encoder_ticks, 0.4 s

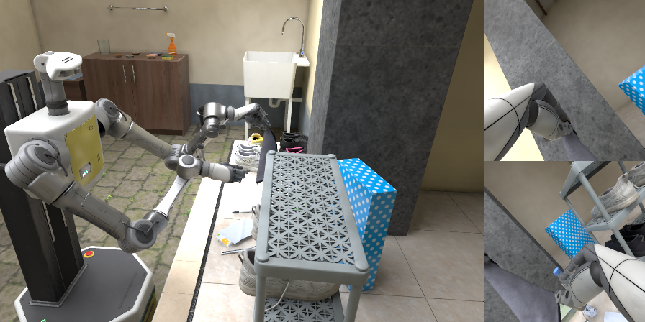R joints 43 -1 -57 88 -34 -73 150, 675 185 300, 67 69 -26, 72 -70 0, 12, tips 15 31 134, 17 70 136, 7 47 81, -10 44 72. L joints 39 26 -12 111 -10 -67 36, 765 288 457, 76 10 -65, -64 -9 -76, 0, tips 17 -41 135, 18 -55 135, 7 -48 68, -11 -46 60. Torso joints 483. Camera 750 -1083 972, -6 89 -45, 100 7 2
2536,2039,1395,3052,1656,1223,3753,12,15,31,134,17,70,136,7,47,81,-10,44,72,2492,2343,1915,3310,1938,1291,2461,0,17,-41,135,18,-55,135,7,-48,68,-11,-46,60,483

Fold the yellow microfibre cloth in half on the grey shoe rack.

2527,2061,1395,3079,1670,1246,3740,11,16,31,134,16,71,136,7,47,81,-10,44,71,2475,2372,1927,3336,2017,1320,2437,0,22,-76,118,25,-22,117,7,-48,68,-11,-46,61,483
